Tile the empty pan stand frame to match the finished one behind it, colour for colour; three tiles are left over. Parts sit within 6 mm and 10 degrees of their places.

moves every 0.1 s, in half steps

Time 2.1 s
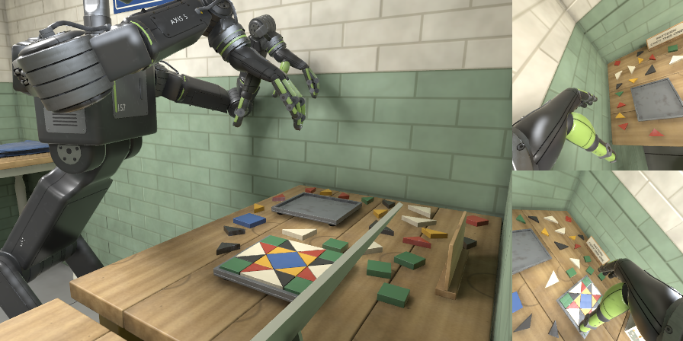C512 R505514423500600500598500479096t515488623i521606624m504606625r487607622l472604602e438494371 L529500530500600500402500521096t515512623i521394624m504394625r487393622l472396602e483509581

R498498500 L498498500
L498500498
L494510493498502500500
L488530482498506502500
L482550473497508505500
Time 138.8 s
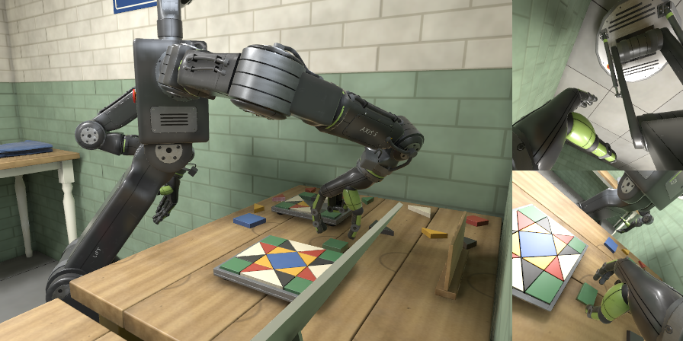C512 R541569426500600500419500559050t515514624i524579625m506579625r490540566l478540559e503497380 L411596541422546457471414459096t515512623i521394624m504394625r487393622l472396602e369533540

R500510502
R500520500498502500500
R500524500
R500522502
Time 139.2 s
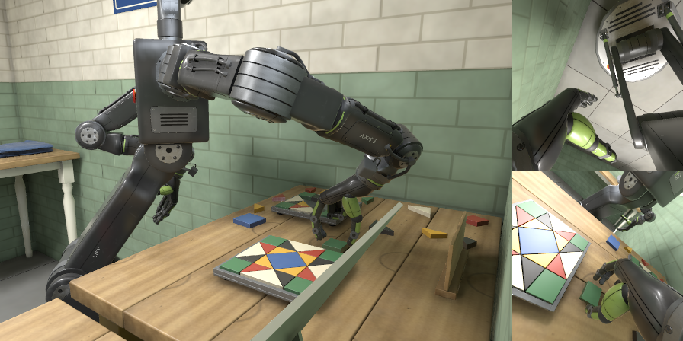C512 R541573425500600500420500560050t515514624i524579625m506579625r490540566l478540559e504498380 L411596541422546457471414459096t515512623i521394624m504394625r487393622l472396602e369533540

R500516502
R502508502t500506500i500495500m500495500
hold
R501500504i500495500m500495500
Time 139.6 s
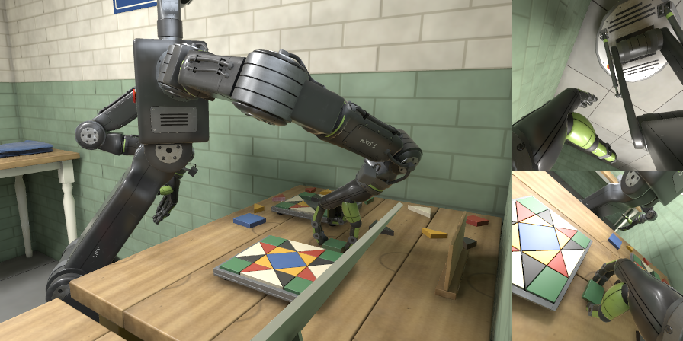C512 R541576425500600500420500560041t515519624i524575625m506574625r490540566l478540559e505499381 L411596541422546457471414459096t515512623i521394624m504394625r487393622l472396602e369533540

Rt500504500i500495500m500495500
Rt500499500i500495500m500495500
Ri499500500m500499500
Rt501505499i499499499m500499499
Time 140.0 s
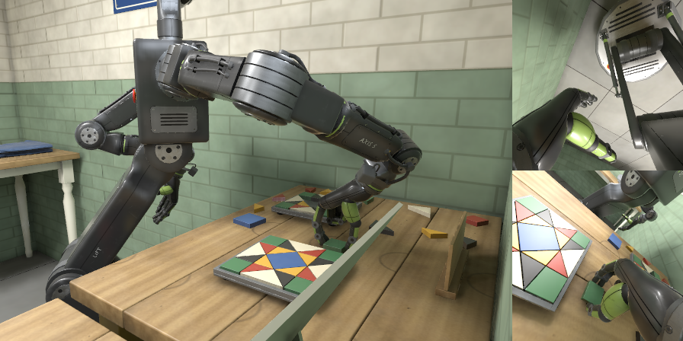C512 R541576425500600500420500560040t514517624i524572625m506572626r490540566l478540559e505499381 L411596541422546457471414459096t515512623i521394624m504394625r487393622l472396602e369533540

Rt501512498i499498499m500498498r500500497l500500498
R502498502t501513498i500495499m500496498l501500497
R500490502t501511499m500495499r500500497
R500482502i499494499m500494499r500500497l501501498
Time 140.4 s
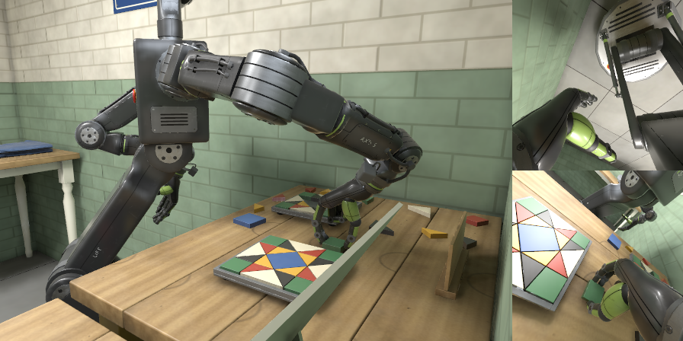C512 R541575425500600500420500560037t515521624i524572625m506573625r490540563l479540556e504499381 L411595541422546457471414459096t515512623i521394624m504394625r487393622l472396602e369533540

R501474504500502500500i499494499r500500497l500500498
R504466507500504500500l500500498
R505464513500508500500r500500497l500500498
R507466525500514500500
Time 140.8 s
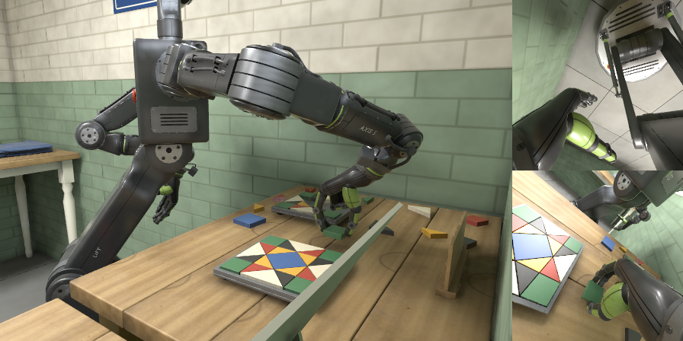C512 R542568427500600500423500563037t515520624i523572625m506572625r490540559l479540554e503497380 L411596541422546457471414459096t515512623i521394624m504394625r487393622l472396602e369533540

R517478548500530500500t500511498m500495499r500501497l500501498
R526492570500548500500e514494507
R528498582500556502500e514498509
R529498584500556500500r500501499l500501498
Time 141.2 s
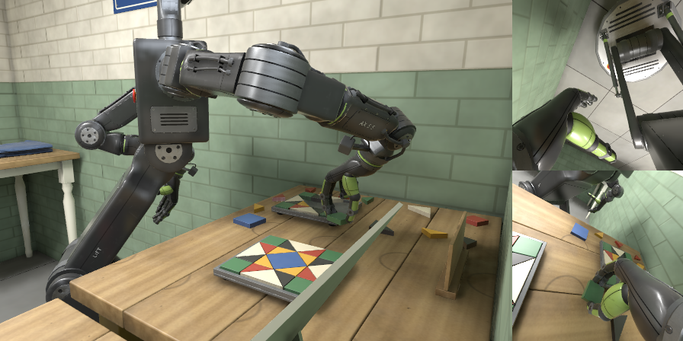C512 R547566442499600500450500587037t515520624i523572625m506572625r490541557l478541552e505496381 L411595541422546457471414459096t515512623i521394624m504394625r487393622l472396602e369533540

R527500586502556500500
R529500584502558500500
R529498584500560500500r499501499
R529500586500560498500
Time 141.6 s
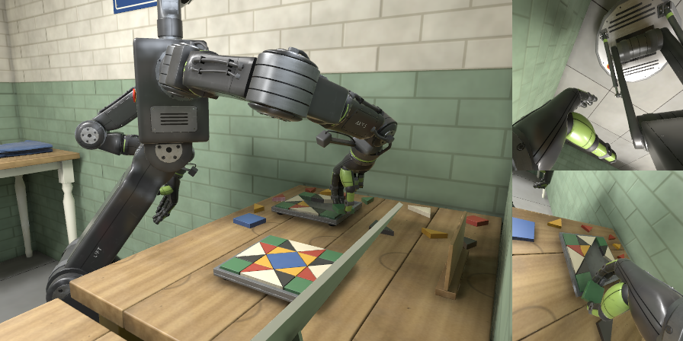C512 R553566461499600500492500600037t514520624i524572625m506572625r490542556l478542551e509498384 L411596541422546457471414459096t515512623i521394624m504394625r487393622l472396602e369533540

R529500586500558498500
R529500584500558498500e537496531
R528502582500556498500
R528504580502552498500
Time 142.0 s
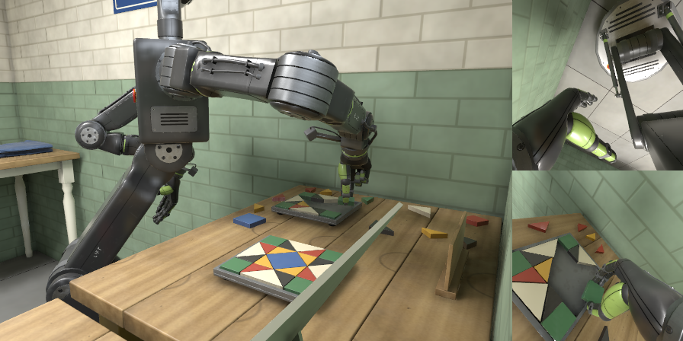C512 R559567479499600499534501594037t514520624i524572625m506572625r490542556l478542551e517498391 L411596541422546457471414459096t515512623i521394624m504394625r487393622l472396602e369533540

R523506569502546498500e533524538
R518506555502538498500e527530537
R512504536500526500500
R508500519500512500500
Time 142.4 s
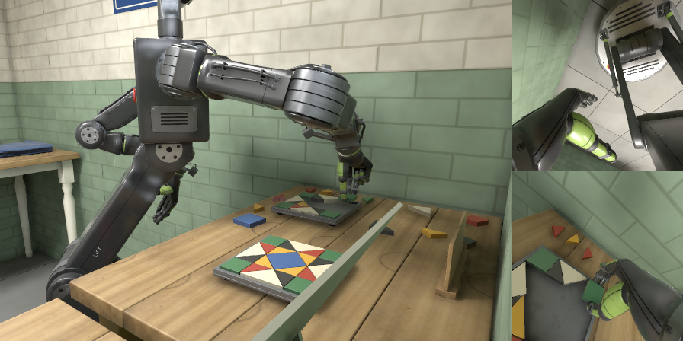C512 R563568489499600500556500583037t514520624i524572625m506572625r490542556l478542551e524502398 L411595541422546457471414459096t515512623i521394624m504394625r487393622l472396602e369533540

R504500507500504498500
R501500504
hold
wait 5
R498500500
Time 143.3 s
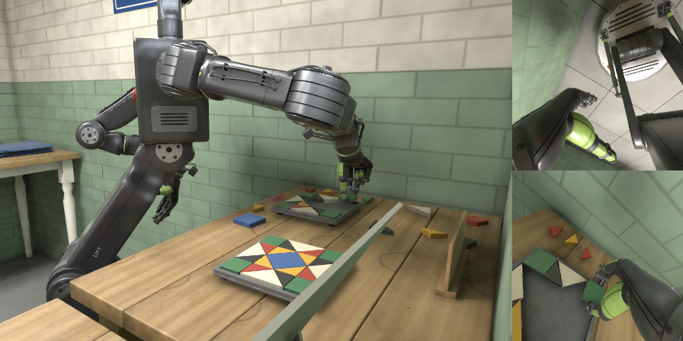C512 R563568489500600500557500582037t514520624i524572625m506572625r490542556l478542551e524503399 L411596541422546457471414459096t515512623i521394624m504394625r487393622l472396602e369533540

hold
R500498500
hold
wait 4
R500500502500502500500
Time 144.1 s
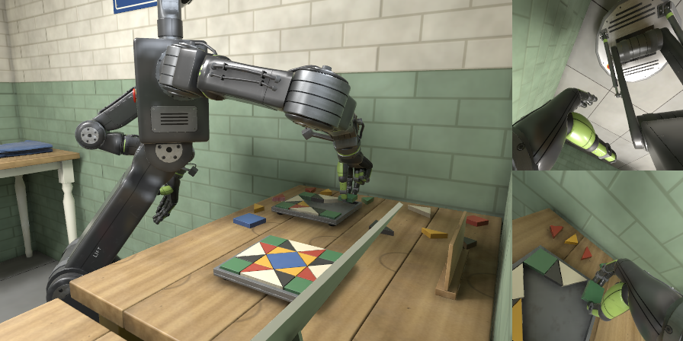C512 R563568489500600500557500582037t514520624i524572625m506572625r490542556l478542551e524503399 L411596541422546457471414459096t515512623i521394624m504394625r487393622l472396602e369533540

R502502502
R500506502
R500510502t502511498r500501500
R500512502
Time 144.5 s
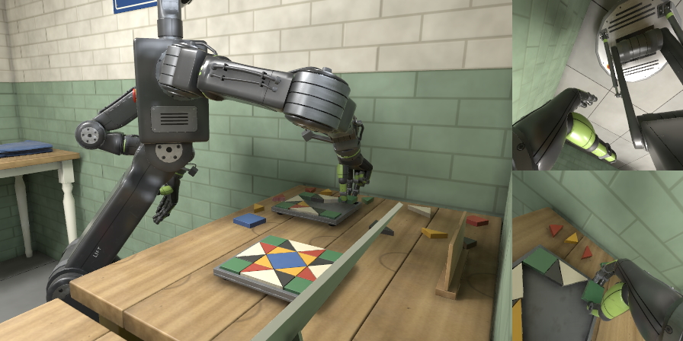C512 R563570489500600500557500582037t515520624i524572625m506572625r490542556l478542551e524504399 L411596541422546457471414459096t515512623i521394624m504394625r487393622l472396602e369533540

R502508502
R503504503
R503500505
R503500505
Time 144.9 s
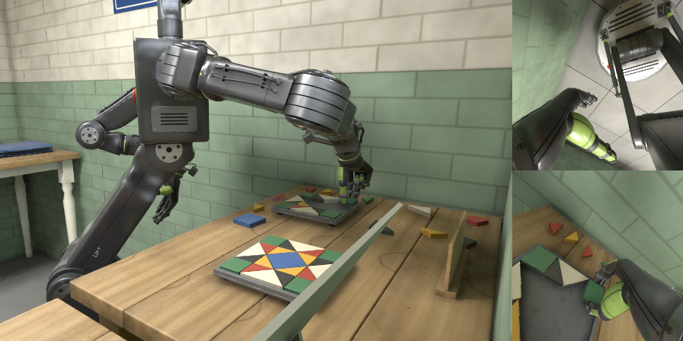C512 R563571490500600500557500582037t515520624i524572625m506572625r490543556l478542551e524504400 L411596541422546457471414459096t515512623i521394624m504394625r487393622l472396602e369533540

R505498503t500508499i500496500m500496499
Rt500503500i500499500m500499500
Rt500499500i500501500m500501500
R500500502t500497500i500503500m500503500
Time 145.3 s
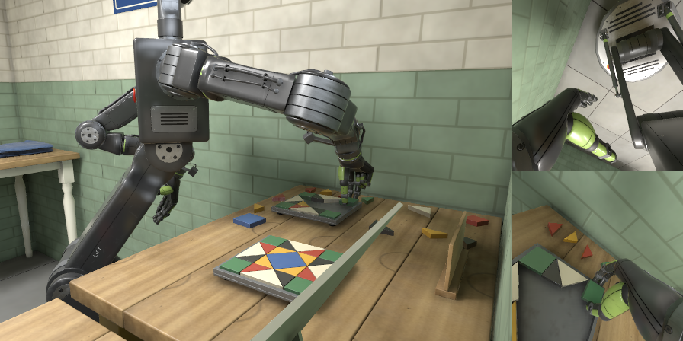C512 R564571490500600500557500582038t515519625i524573625m506573626r490543556l478542551e525504400 L411596541422546457471414459096t515512623i521394624m504394625r487393622l472396602e369533540

Rt500496500i500504500m500504500
Rm500504500
hold
Rm500503500
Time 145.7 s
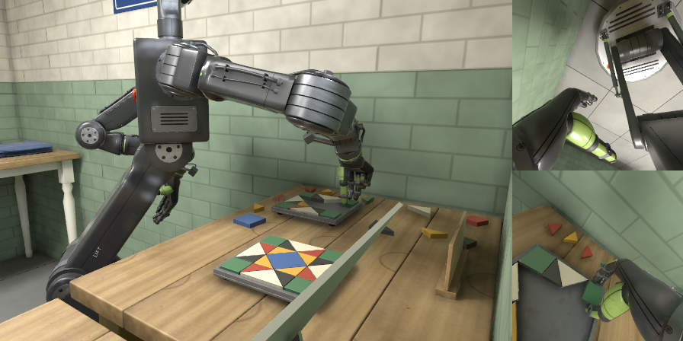C512 R564571490500600500557500582046t515516625i524577625m506577626r490543556l478542551e525505400 L411596541422546457471414459096t515512623i521394624m504394625r487393622l472396602e369533540

Rm500501500r500500503l500499501
Rr500499504l501498505
R500498502i500501500r500498507l500498504
Rr500499504l501499506
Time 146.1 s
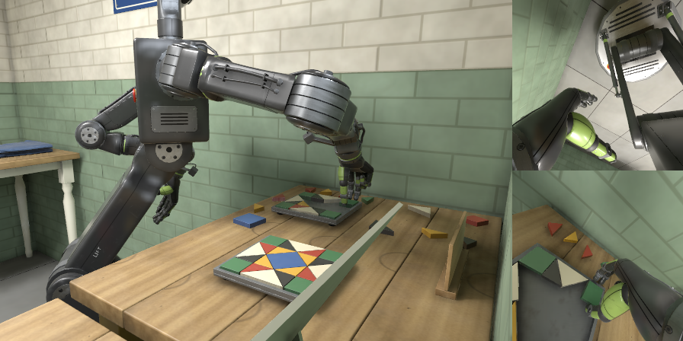C512 R564571490500600500557500582047t515515625i524577625m506578626r490541562l478540555e525505400 L411596541422546457471414459096t515512623i521394624m504394625r487393622l472396602e369533540

Rr500500503
Rt500501500r500500502l501500504
Rr500500502l500500502
hold
R500492502r500499501
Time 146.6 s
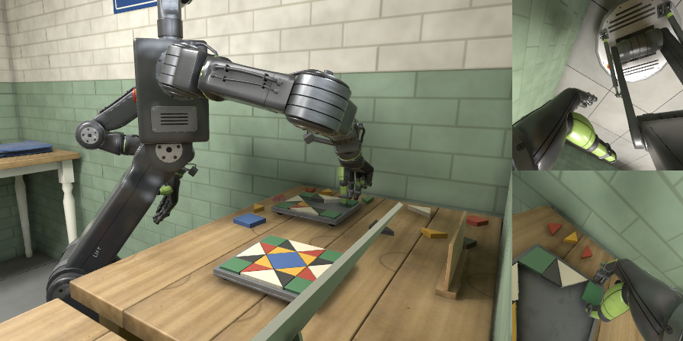C512 R564571490500600500557500582047t515516625i524577625m506578626r490541565l478539559e525504400 L411596541422546457471414459096t515512623i521394624m504394625r487393622l472396602e369533540

R500484502i500499500m500499500r500499501
R504480499500502500500
R508482500500504500500r500499501
R516488501500506500500
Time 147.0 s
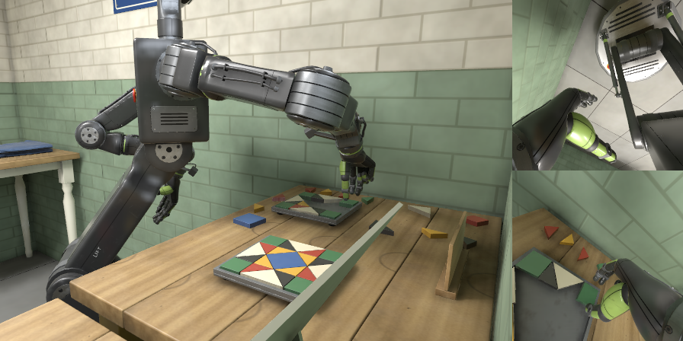C512 R565567490500600500559500581046t515516625i524577625m506577626r490540566l478539559e525503400 L411596541422546457471414459096t515512623i521394624m504394625r487393622l472396602e369533540

R529496500500510500500
R560498495500522500500
R592498492500534500500
R609500491500538500500
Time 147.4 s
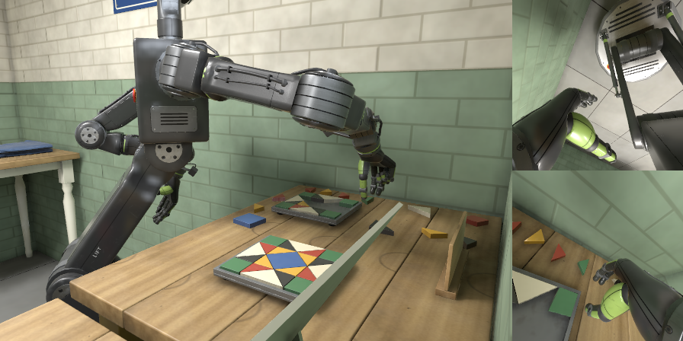C512 R581567488500600501573500568046t515516625i524577625m506577626r490540566l478539559e527504404 L411596541422546457471414459096t515512623i521394624m504394625r487393622l472396602e369533540

R613500492500540500500e529500547
R615504491500542500500e530498555
R610506490500540498500
R592508492500534498500
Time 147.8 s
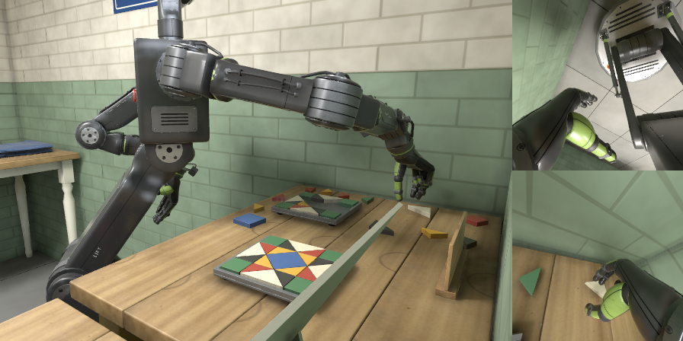C512 R605568486499600501590500543046t515516625i524577625m506577626r490540566l478539559e534505416 L412596541422546457471414459096t515512623i521394624m504394625r487393622l472396602e369533540

R571506495500526498500
R542504497498516498500
R520502498
R508500498500502498500
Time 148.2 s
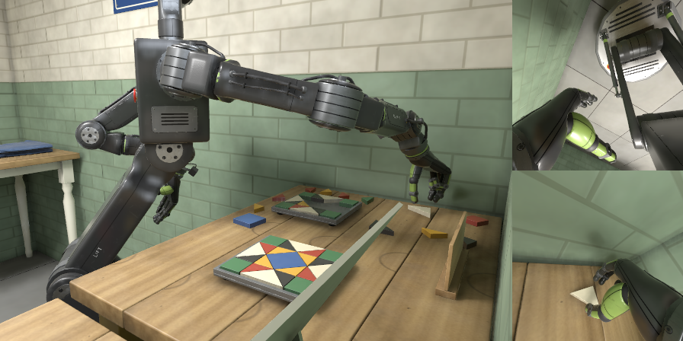C512 R613570485499600500594501534046t515516625i524577625m506577626r490540566l478539559e537506424 L412596541422546457471414459096t515512623i521394624m504394625r487393622l472396602e369533540

hold
hold
hold
hold
R498510502
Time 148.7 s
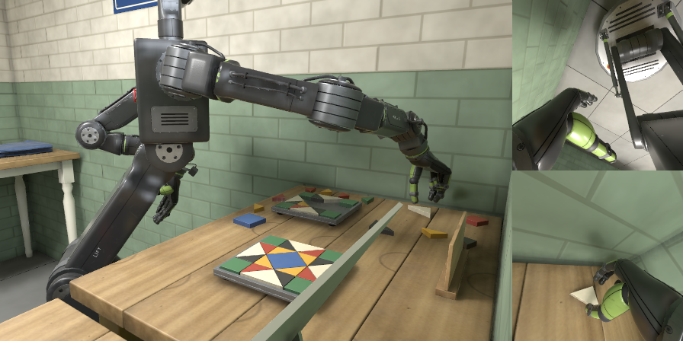C512 R613570485500600500594500534046t515516625i524577625m506577626r490540566l478539559e537506424 L412596541422546457471414459096t515512623i521394624m504394625r487393622l472396602e369533540

R498522502
R500524502
R500520500
R500516500
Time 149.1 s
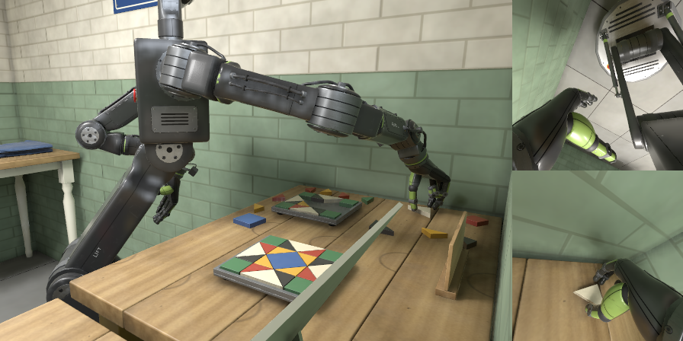C512 R613575485500600500594500534046t515516625i524577625m506577626r490540566l478539559e537509425 L412596541422546457471414459096t515512623i521394624m504394625r487393622l472396602e369533540

R500508502t500505500i500495500m500494500
hold
R498498502t500506500i500495500m500494500
Rt500505500i500495500m500494500
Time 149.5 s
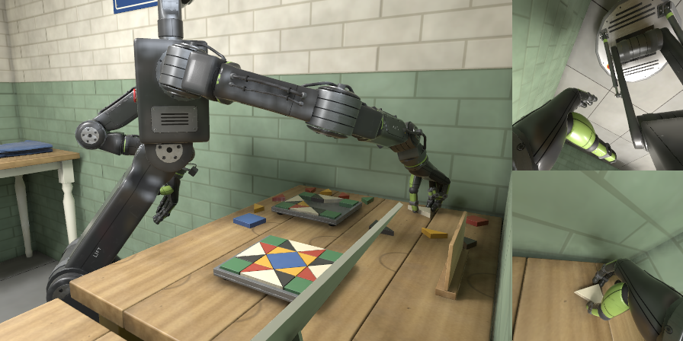C512 R613576485500600500594500534035t515521625i524571625m506571626r490540566l478539559e537509426 L412596541422546457471414459096t515512623i521394624m504394625r487393622l472396602e369533540

Rt500505500i500495500m500494500
Rt500500499i500495500m500499499
Ri500498500m500501499
Rt500507499m500496499
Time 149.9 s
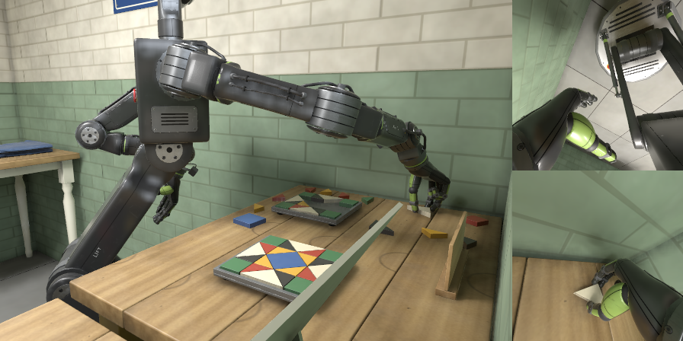C512 R613576485500600500594500534033t515521624i524567626m506570625r490540566l478539559e536509426 L412596541422546457471414459096t515512623i521394624m504394625r487393622l472396602e369533540

Rt500513498i499498499m500494499r500500497l501500498
Rt500509499i499499499m500496499
Ri499497499m500495498r500500497l501500497
R500492500t500508498r500500497
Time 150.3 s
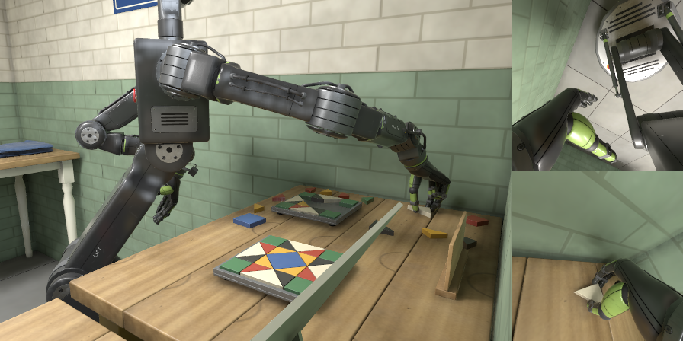C512 R613576485500600500594500534030t515523624i524568625m506569625r490540563l479540557e536509426 L412596541422546457471414459096t515512623i521394624m504394625r487393622l472396602e369533540

R500482500t501509498i500496499m500494498r500500497l500500498
R498472500500498500500r500500497l500500498
R494466501500496500500r500500497l500501498
R490464500500492500500
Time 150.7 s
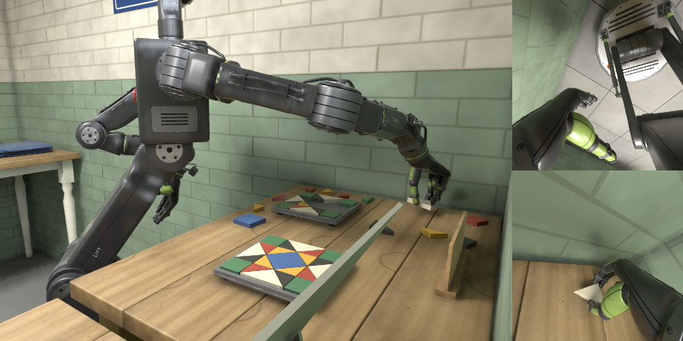C512 R613570485500600500593500536030t516523624i524568625m506569625r490540559l479540554e536507424 L412596541422546457471414459096t515512623i521394624m504394625r487393622l472396602e369533540

R485464497500486500500r500501498l500501498
R471476496500470500500e490484465
R456492493500454500500e484490456
R449500493500446500500t500510498r500501499l500501499e483498459
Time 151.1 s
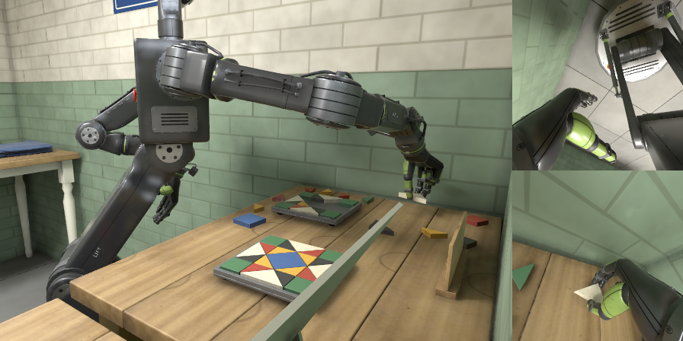C512 R605566484500600500581500559030t516523624i524568625m506569625r490540558l478541552e534504417 L412595541422546457471414459096t515512623i521394624m504394625r487393622l472396602e369533540

R447498493500442500500t500511498i499496499m500493498l500501499
R445500493500442502500t500512498i499495499r500501499
R445500493500442502500r500501499l500500499
R447498493500442500500
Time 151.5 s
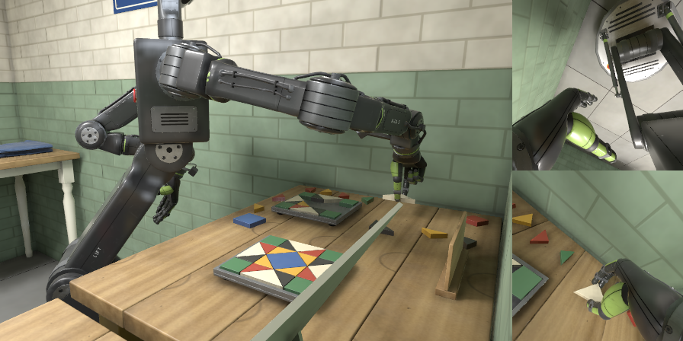C512 R595566482500600500552500585030t516524624i524568625m506569625r490541557l478542551e531505409 L411596541422546457471414459096t515512623i521394624m504394625r487393622l472396602e369533540

R445498493500442500500r499501499
R445500493500442502500
R447500493500442502500
R447500493500442502500
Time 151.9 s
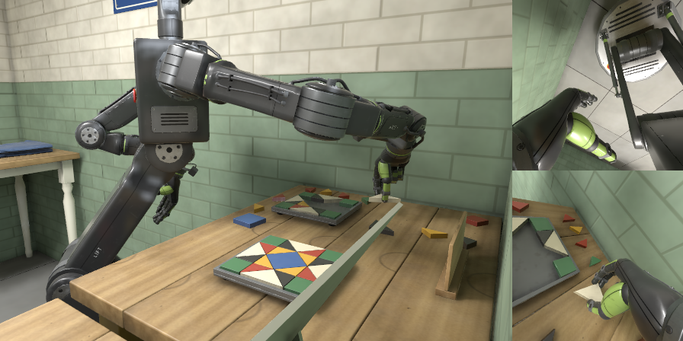C512 R583566480501600500511500599030t515524625i524568625m506569625r490542556l478542551e528508407 L411596541422546457471414459096t515512623i521394624m504394625r487393622l472396602e369533540

R445500493498442502500e500500502
R445500493498442500500e503498503
R448498495500442500500e503500505
R448500495500442502500
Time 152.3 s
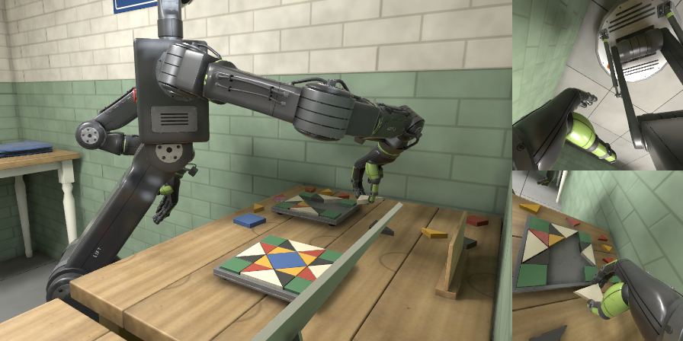C512 R570566478501600501462500592030t515524625i524568625m506569625r490542556l478542551e528508407 L411596541422546457471414459096t515512623i521394624m504394625r487393622l472396602e369533540

R447500493498442502500
R445504493498444500500
R448506495498446500500
R458506495498454502500
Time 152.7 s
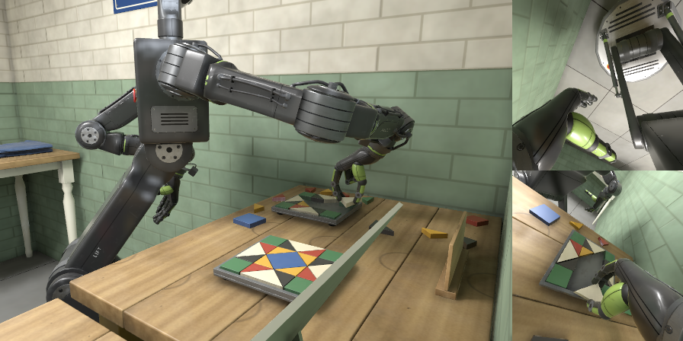C512 R559567477500600500427500569030t515524625i524568625m506569625r490542556l478542551e529509409 L411596541422546457471414459096t515512623i521394624m504394625r487393622l472396602e369533540

R469506497498464502500
R479504498500478500500t500510498i499496499r500501499
R490500500500490500500t500509498i499497499m500494498r500501500
hold
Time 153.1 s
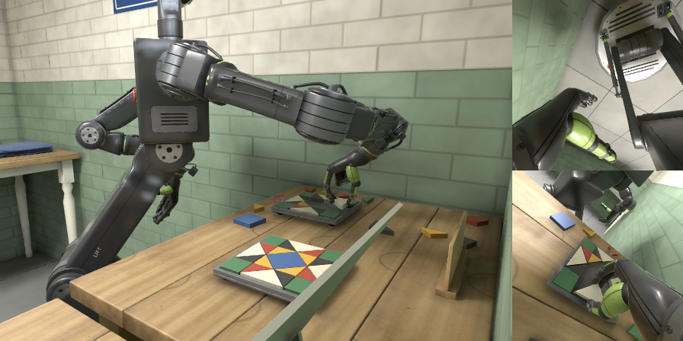C512 R555568476500600500418500557030t515523625i524568625m506569625r490543556l478542551e530510410 L411596541422546457471414459096t515512623i521394624m504394625r487393622l472396602e369533540

hold
R500500500
hold
hold
R500498502
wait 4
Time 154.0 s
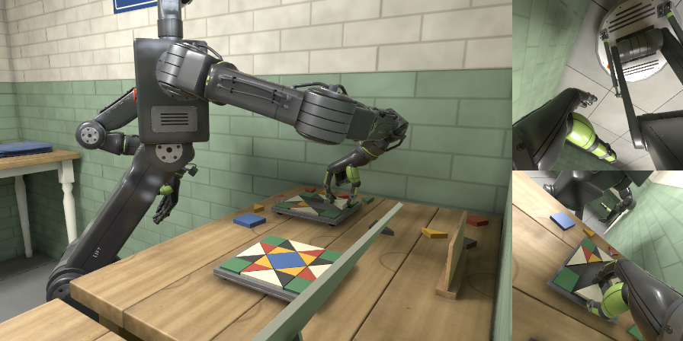C512 R555568476500600500418500558030t515523624i524568625m506569625r490543556l478542551e530510410 L411596541422546457471414459096t515512623i521394624m504394625r487393622l472396602e369533540

hold
R498500502500502500500
R498502502500504500500
R500506500
R500508500
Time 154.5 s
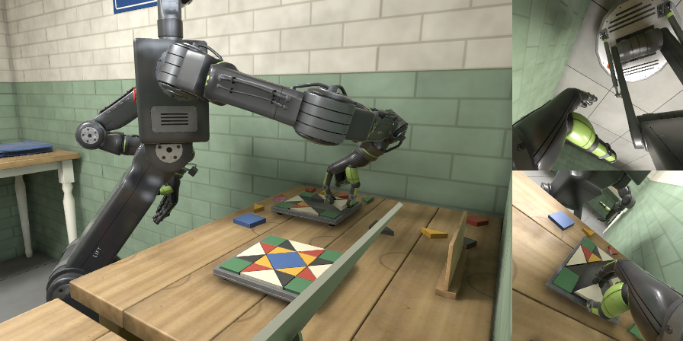C512 R555569476500600500419500559030t515523624i524568625m506569625r490543556l478542551e529510410 L411596541422546457471414459096t515512623i521394624m504394625r487393622l472396602e369533540

R500510502e502498502
R500508502t500507499i500498500m500495499
R500504502t500502500i500499500m500498500
R500500502t500499500i500501500m500501500
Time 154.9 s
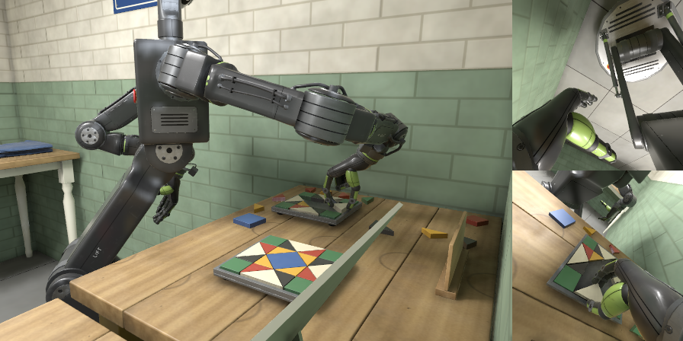C512 R555571476500600500419500559031t515523625i524568625m506569626r490543556l478542551e530510410 L411595541422546457471414459096t515512623i521394624m504394625r487393622l472396602e369533540

Rt500497500i500503500m500503500
Rt500495500i500505500m500505500
Ri500507500m500507500r500498503l501498504
Rt500498500i500504500m500504500r500499503l500499503
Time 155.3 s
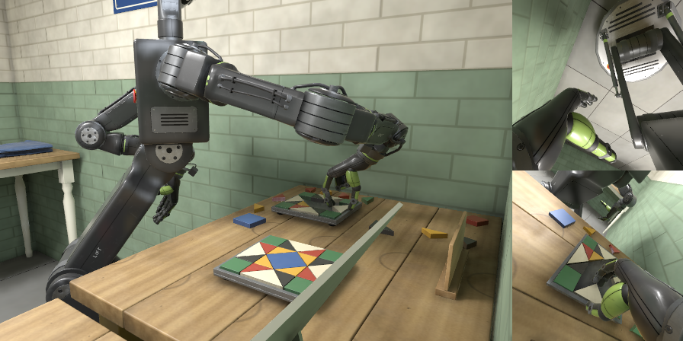C512 R555571476500600500419500559040t515518625i524573625m506574626r490543557l478541552e530510410 L411596541422546457471414459096t515512623i521394624m504394625r487393622l472396602e369533540

Rr500498507l501498506
Rr500500504l500500503
Rr500500504l500500503
Rr500500502l500500502
